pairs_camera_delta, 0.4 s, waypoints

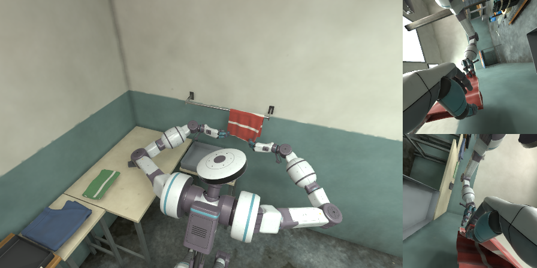R 368 62 1642, -38 -34 86, -92 3 -40, 0, tips 19 50 154, 29 65 155, 3 62 155. L 182 -11 1725, 85 -8 51, -51 -35 79, 40, tips 22 -28 153, 30 -88 155, 6 -88 155. Base. Camera 2093, 1 -80 -59

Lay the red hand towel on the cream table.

R: position x=-23 y=-10 z=+13 thumb thumb_x=+7 thumb_y=+39 thumb_z=-18 index index_x=+0 index_y=-23 index_z=-11 middle middle_x=+4 middle_y=-13 middle_z=-7 | L: position x=+6 y=-14 z=+19 rotation rx=+0.0 ry=-0.1 rz=-0.1 grip=+1 thumb thumb_x=+0 thumb_y=+0 thumb_z=+0 index index_x=+0 index_y=+0 index_z=-1 middle middle_x=+0 middle_y=+0 middle_z=+0 | base forward=+0 left=+0 turn_left=+0.0
